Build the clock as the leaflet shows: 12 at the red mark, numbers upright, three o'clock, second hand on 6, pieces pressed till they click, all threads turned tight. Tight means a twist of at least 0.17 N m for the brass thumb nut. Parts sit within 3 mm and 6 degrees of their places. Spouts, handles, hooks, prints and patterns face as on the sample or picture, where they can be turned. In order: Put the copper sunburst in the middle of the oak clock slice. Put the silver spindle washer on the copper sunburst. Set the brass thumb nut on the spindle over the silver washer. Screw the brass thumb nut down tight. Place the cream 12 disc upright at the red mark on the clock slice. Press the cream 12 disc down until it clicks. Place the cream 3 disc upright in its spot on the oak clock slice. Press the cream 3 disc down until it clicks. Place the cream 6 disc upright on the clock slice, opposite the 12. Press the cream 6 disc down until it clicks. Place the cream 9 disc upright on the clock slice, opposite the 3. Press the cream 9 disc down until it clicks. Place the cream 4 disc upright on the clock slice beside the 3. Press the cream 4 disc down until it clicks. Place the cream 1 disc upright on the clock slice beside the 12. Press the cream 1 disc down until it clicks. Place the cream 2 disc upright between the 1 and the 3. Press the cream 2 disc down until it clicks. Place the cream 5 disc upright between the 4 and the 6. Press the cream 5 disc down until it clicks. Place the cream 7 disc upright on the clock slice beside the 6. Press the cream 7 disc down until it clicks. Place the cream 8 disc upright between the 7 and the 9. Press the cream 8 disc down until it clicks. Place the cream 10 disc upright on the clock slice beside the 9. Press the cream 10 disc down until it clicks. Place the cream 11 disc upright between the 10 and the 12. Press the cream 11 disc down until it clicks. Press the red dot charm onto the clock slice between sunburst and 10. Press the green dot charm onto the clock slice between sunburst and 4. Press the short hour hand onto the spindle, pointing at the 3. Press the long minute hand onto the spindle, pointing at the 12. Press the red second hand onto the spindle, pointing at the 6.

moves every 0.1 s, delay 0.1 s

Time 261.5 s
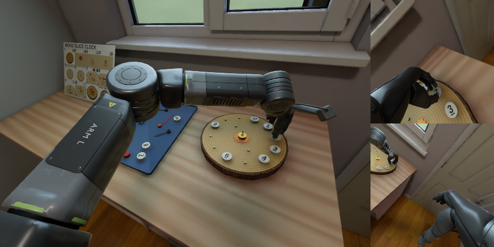C540 R605530228500600501547500589096t515488623i521606624m504606625r487607622l472604602e618542163 L562604348500600500433500426014t515468625i524439626m506439626r490460566l479461560e466545324 E529530

L499500500t500496499i500502500m500503499
L499501500t500493498i500504499m500504499r500499498l500500498
L499502499t500501500i500501500m501500500r500500501l500501500
L499503499m500499501r500501501l500500501
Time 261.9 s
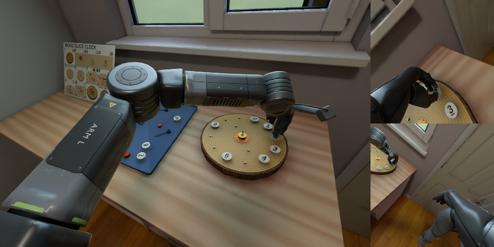C540 R605530228500600501547500589096t515488623i521606624m504606625r487607622l472604602e618542163 L562605348500600500433500426006t515463623i524441625m506442625r490459565l479461559e466545324 E529530

L499504499m500498501l500500501
L498505500
L498506500i500499500m500499500
L498508500
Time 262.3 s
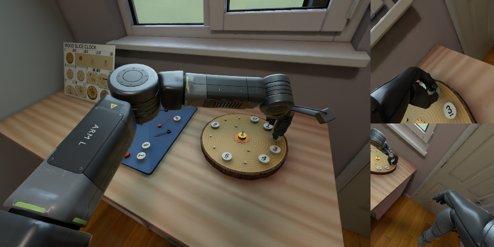C540 R605530228500600501547499589096t515488623i521606624m504606625r487607622l472604602e618542163 L562606348501600500432501426009t515466624i524442625m506442625r490460566l479461560e467546325 E529530

L498511500
L498512500t500499500m500498501
L497513499i501497501
hold
